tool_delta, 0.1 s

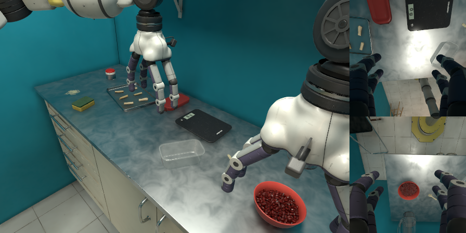R 225 373 258, 0 100 0, -75 0 66, 181, tips 29 -105 237, 29 101 238, -29 101 238, -29 -101 238. L -80 380 728, -1 100 0, 63 1 -78, 180, tips 29 105 237, 29 -100 238, -29 -100 238, -29 101 238. Camera 577, 2 55 83, 100 -3 0

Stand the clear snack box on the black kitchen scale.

R500500500500500500506t500501498i500506497m500506497r500494497 L498549523499500511506t500499498i500494497m500494497r500505497
